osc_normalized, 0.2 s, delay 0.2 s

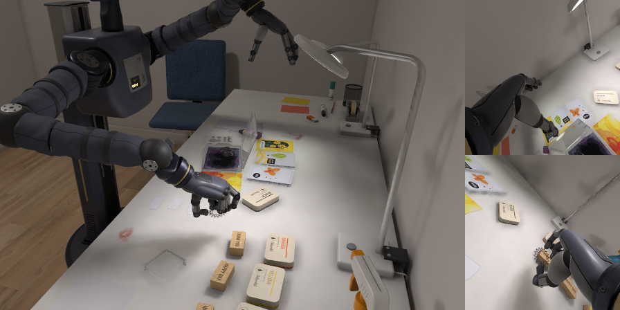R 551 -442 67, 15 7 -99, 92 37 17, 25, tips 16 19 107, 16 75 108, 6 45 64, -10 42 57, -22 41 52. L 605 -89 369, 0 0 -100, -100 0 0, 96, tips 15 12 123, 21 -106 124, 4 -106 125, -13 -107 122, -28 -104 102. Camera 770 -1145 599, -23 86 -45, 97 26 1

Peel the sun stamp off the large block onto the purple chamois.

[-0.074, 0.295, 0.002, -0.018, 0.038, -0.091, 0.79, 0.000, 0.000, 0.000, -0.002, -0.009, -0.006, 0.000, 0.000, 0.000, -0.005, 0.010, -0.003, 0.000, 0.000, 0.000, 0.000, 0.000, 0.000, 0.000, 0.000, 0.000, -1.00, 0.000, 0.000, 0.000, 0.000, 0.000, 0.000, 0.000, 0.000, 0.000, 0.000, 0.000, 0.000, 0.000, 0.000, 0.000]
